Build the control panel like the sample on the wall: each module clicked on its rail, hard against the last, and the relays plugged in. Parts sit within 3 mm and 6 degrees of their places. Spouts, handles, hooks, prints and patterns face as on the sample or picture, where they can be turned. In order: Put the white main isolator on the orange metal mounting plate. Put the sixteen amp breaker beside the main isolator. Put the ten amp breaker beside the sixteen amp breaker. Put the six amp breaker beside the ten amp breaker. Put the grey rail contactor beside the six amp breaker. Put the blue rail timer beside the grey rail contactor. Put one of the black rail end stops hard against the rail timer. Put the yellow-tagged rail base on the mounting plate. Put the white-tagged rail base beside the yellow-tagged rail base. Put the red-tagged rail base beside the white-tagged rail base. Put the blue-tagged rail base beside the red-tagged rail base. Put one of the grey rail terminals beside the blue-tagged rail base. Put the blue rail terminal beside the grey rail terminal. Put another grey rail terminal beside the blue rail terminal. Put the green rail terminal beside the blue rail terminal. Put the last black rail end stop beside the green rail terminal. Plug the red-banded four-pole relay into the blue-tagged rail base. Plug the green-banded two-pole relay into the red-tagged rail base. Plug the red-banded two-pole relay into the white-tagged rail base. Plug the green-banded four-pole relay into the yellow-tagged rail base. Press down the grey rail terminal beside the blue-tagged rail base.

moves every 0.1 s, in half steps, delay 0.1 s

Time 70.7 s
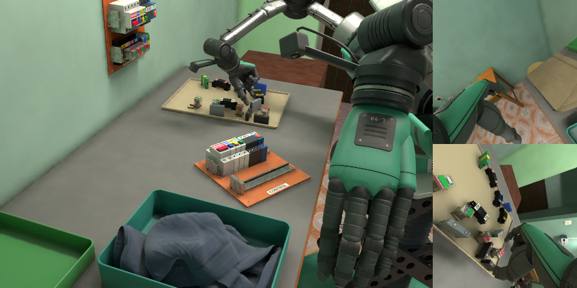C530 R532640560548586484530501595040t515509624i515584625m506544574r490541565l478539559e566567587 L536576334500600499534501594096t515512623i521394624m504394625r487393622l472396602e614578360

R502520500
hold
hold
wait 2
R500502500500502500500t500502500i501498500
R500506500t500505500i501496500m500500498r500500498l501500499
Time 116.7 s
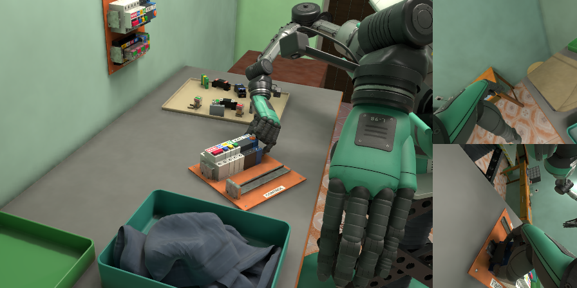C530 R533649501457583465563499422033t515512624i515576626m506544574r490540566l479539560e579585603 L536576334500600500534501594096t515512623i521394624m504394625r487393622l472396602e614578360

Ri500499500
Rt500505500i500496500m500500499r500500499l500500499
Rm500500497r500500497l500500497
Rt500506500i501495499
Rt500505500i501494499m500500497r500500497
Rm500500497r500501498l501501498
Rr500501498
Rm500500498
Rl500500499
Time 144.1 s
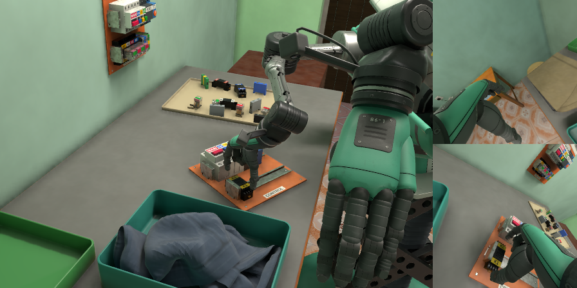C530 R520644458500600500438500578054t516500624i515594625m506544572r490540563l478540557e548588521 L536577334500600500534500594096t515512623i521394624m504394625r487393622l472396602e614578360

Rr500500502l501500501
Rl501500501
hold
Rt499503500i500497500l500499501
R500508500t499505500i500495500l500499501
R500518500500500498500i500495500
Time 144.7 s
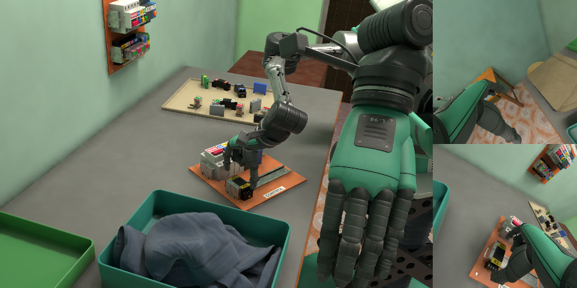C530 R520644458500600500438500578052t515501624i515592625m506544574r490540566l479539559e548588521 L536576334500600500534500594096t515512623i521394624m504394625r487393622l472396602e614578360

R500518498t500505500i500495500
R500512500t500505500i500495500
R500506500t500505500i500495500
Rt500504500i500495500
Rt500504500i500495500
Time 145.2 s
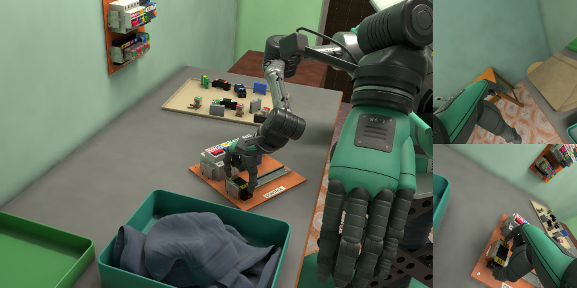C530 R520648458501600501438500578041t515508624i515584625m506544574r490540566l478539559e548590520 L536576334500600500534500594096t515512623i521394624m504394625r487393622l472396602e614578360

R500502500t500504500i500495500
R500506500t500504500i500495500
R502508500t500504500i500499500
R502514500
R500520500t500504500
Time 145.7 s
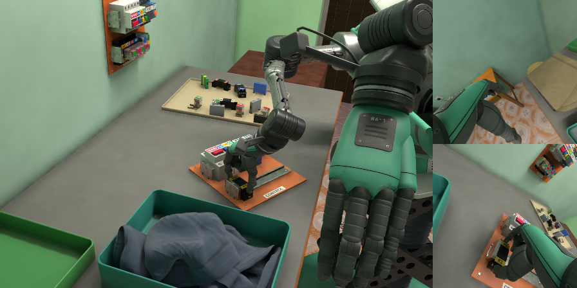C530 R520648458500600500438500578036t515511624i515581625m506544574r490540566l478539559e548591520 L536576334500600500534501594096t515512623i521394624m504394625r487393622l472396602e614578360

R500526500t500505500i500499500
R500530502i501499500
R500530502i501499500
R500530502
Ri501499501
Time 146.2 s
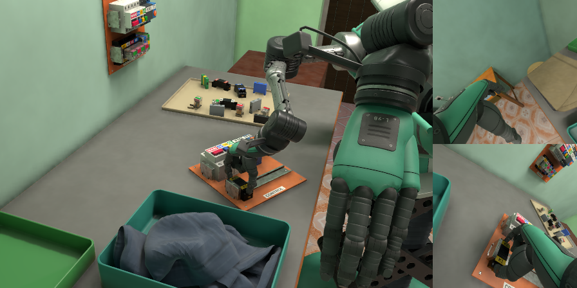C530 R520649458500600500438500578035t515513624i515583625m506544574r490540566l478539559e548591520 L537576334500600500534501594096t515512623i521394624m504394625r487393622l472396602e614578360

hold
Rt501503500i501496501
R499520504t501507500i501492500m500500498r500500498l500500498
R499512504t501508500i501491500m500500497r500500497l501500497
R500506502t500507500
R500502500t500507500i500494500m500500497r500500497l501501497
R500500500t500505500m500500497r500500497
R500498500m500500497l500501498
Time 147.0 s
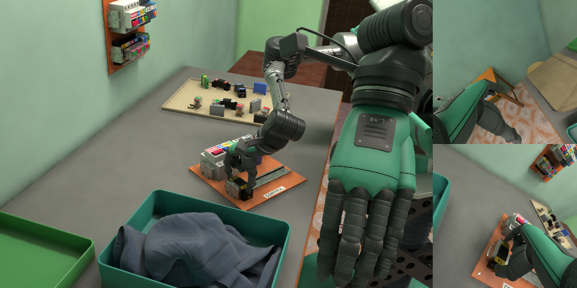C530 R520649458501600500438500578034t515514624i515581625m506544570r490540562l479540556e548591520 L536576334500600500534501594096t515512623i521394624m504394625r487393622l472396602e614578360

Ri501496500m500500497r500501498
Rt501504500
R502496500
Rt500504500
R500494500
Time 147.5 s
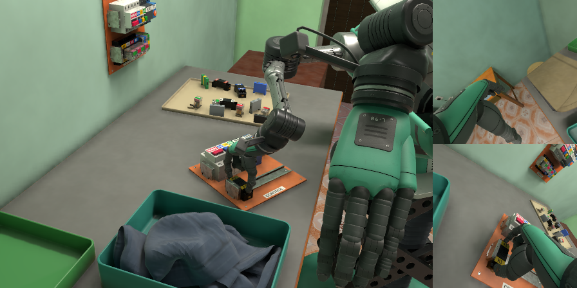C530 R520648458501600500438500578032t516515625i515580625m507544567r490541560l479540554e548591520 L536576334500600500534501594096t515512623i521394624m504394625r487393622l472396602e614578360

Rt500504500i500496500m500500501
hold
Rt500504500i500496500
Rt500505499i500495499
hold
Rt500504500i500497500
R500498502t500501500i500499500
R500496502t500499500i500501500
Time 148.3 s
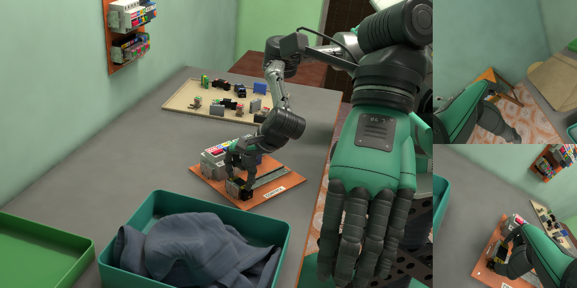C530 R520647458501600501438500578029t515517625i515577625m506544568r490541560l479540554e548590520 L536576334500600500534500594096t515512623i521394624m504394625r487393622l472396602e614578360

R502484500t500498500i500502500
R502466500t500498500i500503500
R500440500t500494500i500506500m500500502r500500502l500500502e502464502
R498422510500498500500t500489500i500510500m500500504r500499503e500444510
R499426546500492500500t500485500i500515500m500500505r500499505l500500503e496426552
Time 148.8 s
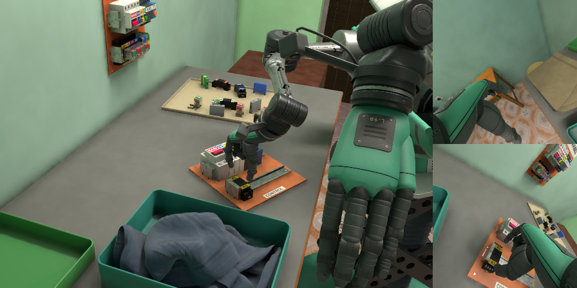C530 R520635459501600500437500578038t515511625i515584625m506544570r490541562l479540556e548583522 L536576334500600500534501594096t515512623i521394624m504394625r487393622l472396602e614578360

R498444589500484500500t500485500i500514500r500499503e497412597
R495468619500480500500m500500503l500500502e504420626
R496490629500478500500r500500502e511456637
R498498631502478498500e519484639
R498500629502478498500l500499501e531498638
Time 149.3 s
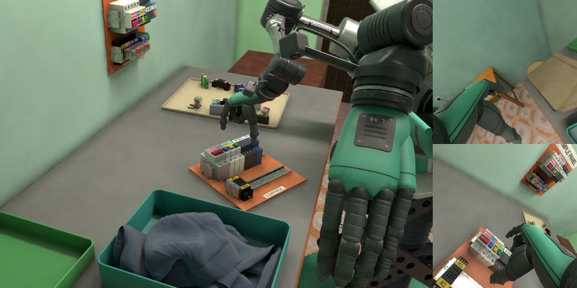C530 R519628488500600500424500565060t515496625i515598625m506544574r490540566l478540558e550568554 L536576334500600500534500594096t515512623i521394624m504394625r487393622l472396602e614578360

R496500627500478498500e545504639
R496500627500478500500e561512637
R496498629502478500500l501500501e576518632
R496498629502478500500e592524624
R496498629500480500500
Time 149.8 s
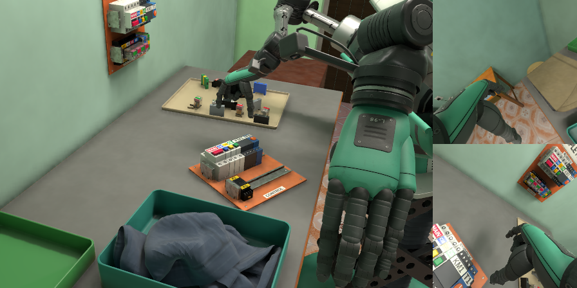C530 R518628523500600500412500548060t515496625i515598625m506544574r490540566l479539560e568571591 L536576334500600500534500594096t515512623i521394624m504394625r487393622l472396602e614578360

R498500629500480500500
R496500629502478498500
R496498629502478500500
R496498629500478500500
R496502627500478500500
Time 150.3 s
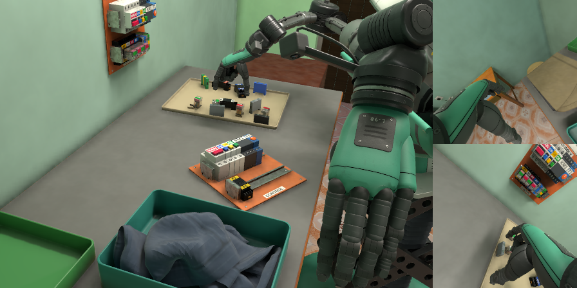C530 R517628557500600500404500529060t515496625i515598625m506544574r490540566l479539560e600586612 L536576334500600500534500594096t515512623i521394624m504394625r487393622l472396602e614578360

R496512625502480500500
R496530615502480500500e578538506
R498556575e549532500
R499574530500494500500
R499566506
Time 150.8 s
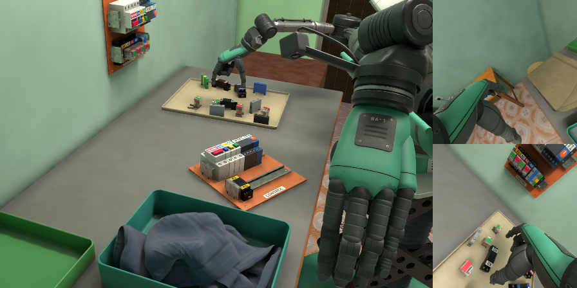C530 R516639581500600500401500515060t515496625i515598625m506544574r490540566l479539560e617595614 L536576334500600500534501594096t515512623i521394624m504394625r487393622l472396602e614578360

R500548500
R500522498
hold
hold
hold
hold
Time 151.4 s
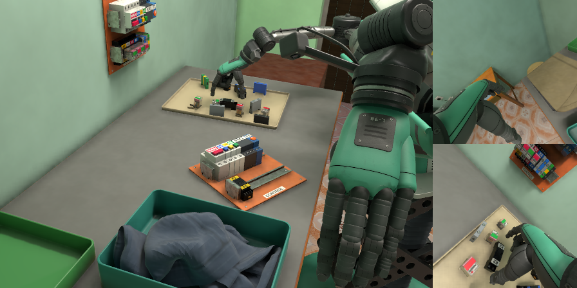C530 R516645581500600500401500515060t515496625i515598625m506544574r490540566l479539560e617595614 L536576334500600500534501594096t515512623i521394624m504394625r487393622l472396602e614578360

R500516498500502500500t500504500i500494500
R500532498
R500536498i500495500
R500530500t500503500i500495500
R502518500t500503500i500495500
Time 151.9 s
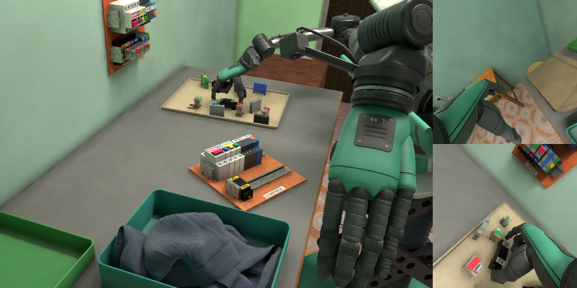C530 R516652581500600500401500516052t515500625i515591625m506544574r490540566l479539560e617595614 L536576334500600500534501594096t515512623i521394624m504394625r487393622l472396602e614578360

Rt500503500i500495500
Rt500503500i500495500
Rt500503500i500499500
Rt500502500i500497500
Rt500507500i500492500m500500498r500500498l500500498
R500496500t500512501i501486500m500500497r500500497
R500484500l500500497
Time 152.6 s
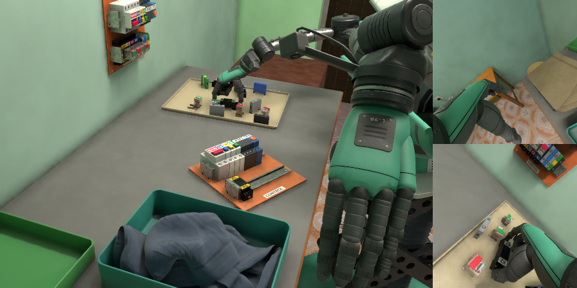C530 R517653581500600500401500516047t515503625i515586625m506544573r490540565l479539558e617595614 L536576334500600500534501594096t515512623i521394624m504394625r487393622l472396602e614578360

R500468500t500514500i501486499m500500497r500500497
R500444500m500500497r500500497l501500498
R501424496500498500500m500500497l501501498
R503408478500488500500t501514500m500500497r500500497l501501498
R505406454500472498500
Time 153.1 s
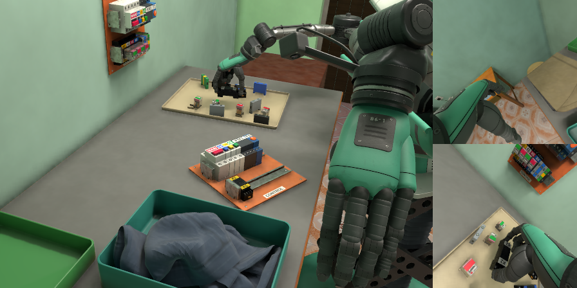C530 R517636579500600500401500512046t515503625i515585625m507544568r491540561l479540555e617594614 L536576334500600499534501594096t515512623i521394624m504394625r487393622l472396602e614578360

R508426422500454498500m500500497r499500497l500500498
R510454398500440500500
R510478386500434500500m500500497r500501497l500500498
R511494380500430500500
R511500378500430500500m500501498l500501498
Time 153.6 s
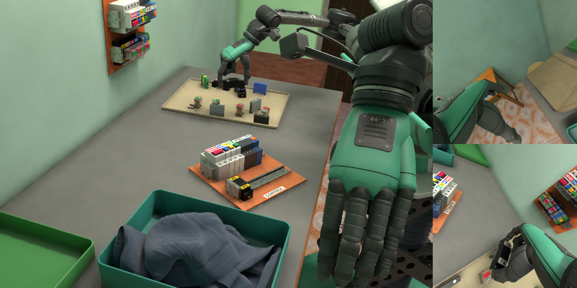C530 R519625552500600501409500459046t515503625i515585625m507544564r491540557l479540552e607589614 L536576334500600499534501594096t515512623i521394624m504394625r487393622l472396602e614578360

R511502380500430500500e431468485
R511502380498430500500m500501499r499501499e423460476 Le504494503
R511500380498430500500e416458467
R510502382498430498500e410464455
R511502380498430498500r500502500e403468446
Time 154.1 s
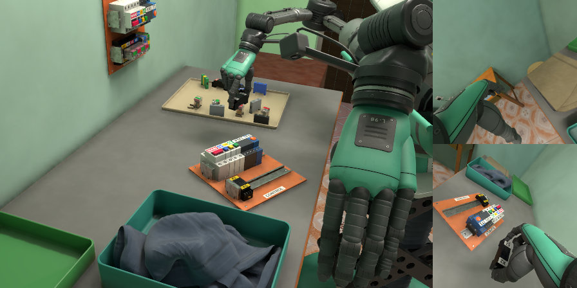C530 R522624520500600501452501412047t515503625i515585625m507545563r490541556l478541551e585579606 L536576334500600499534501594096t515512623i521394624m504394625r487393622l472396602e615577360

R511502380498430500500e403476432
R511500380498430500500e403482420
R511502380498430500500e405494408
R511502380498430500500e409504395
R511506380498430500500e419514386
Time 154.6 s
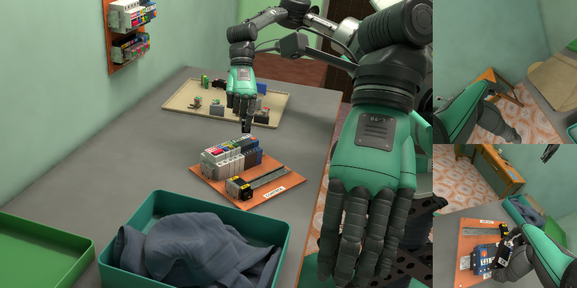C530 R525625488500600500516500401047t515503625i515585625m507545563r490543556l478541551e559575582 L536576334500600499534501594096t515512623i521394624m504394625r487393622l472396602e615577360

R510516384498432500500e429518373
R510540396498440500500e444530378
R508562412498450502500e462540395
R506576448498470502500e480542436
R503576482498488502500e492538474
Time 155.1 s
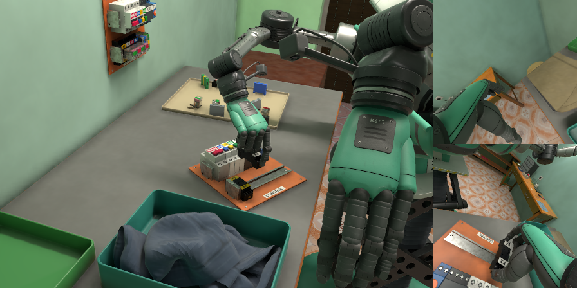C530 R527637463500600499561499421047t515503625i515585625m507545563r490543556l478541551e546584554 L536577334500600500534500594096t515512623i521394624m504394625r487393622l472396602e615578360

R500560500e499528496
R500540502
R500520500
hold
hold
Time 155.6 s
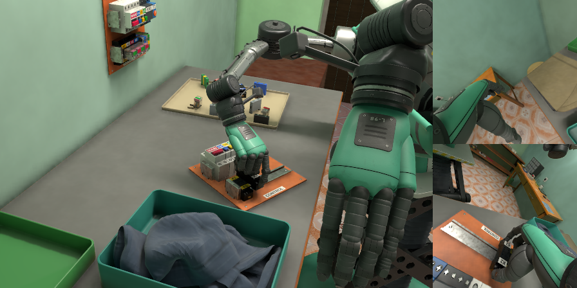C530 R527647462500600499562499422047t515503625i515585625m507545563r490543556l478541551e546588553 L536577334500600500534501594096t515512623i521394624m504394625r487393622l472396602e615577360

hold
hold
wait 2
R502498502
hold
hold
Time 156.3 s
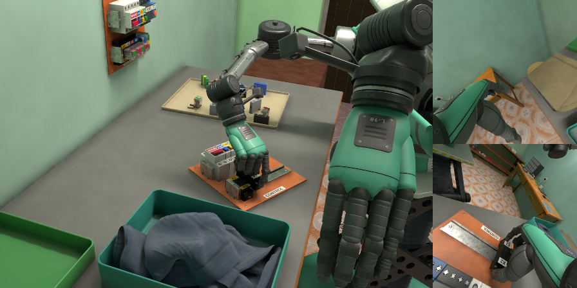C530 R527647463500600499562499421047t515503625i515585625m507545563r490543556l478541551e546588553 L536577334500600500534500594096t515512623i521394624m504394625r487393622l472396602e615577360

hold
R496502497
R493506493
R493506493502502500500
R495506495
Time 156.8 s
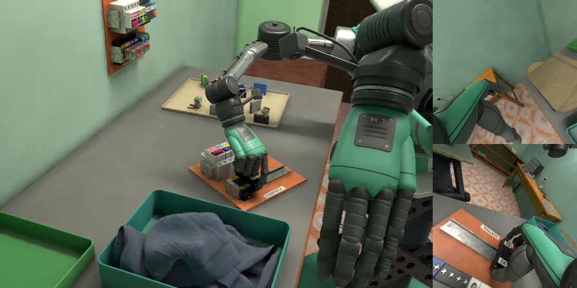C530 R526648462500600499561500421047t515503625i515585625m507545563r490543556l478541551e546589551 L536577334500600500534501594096t515512623i521394624m504394625r487393622l472396602e615577360

R498510498500500502500
R500514500
R500512502
R500508500
R500504500
